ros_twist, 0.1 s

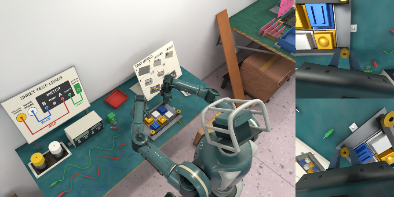R 581 -212 65, 0 -2 -100, -89 46 -1, 27. L 583 37 65, 1 1 -100, 25 97 1, 27. Base. Camera -60 649 1362, 44 -46 -77, -69 -73 4

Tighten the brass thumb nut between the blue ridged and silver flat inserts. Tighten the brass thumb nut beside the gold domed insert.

right_twist: {linear: {x: 0.000, y: 0.000, z: 0.000}, angular: {x: 0.03, y: 0.00, z: -0.10}}
right_gripper: {position: 0.024}
left_twist: {linear: {x: 0.000, y: 0.000, z: 0.000}, angular: {x: -0.02, y: 0.03, z: -0.11}}
left_gripper: {position: 0.023}
cmd_vel: {linear: {x: 0.000, y: 0.000}, angular: {z: 0.00}}
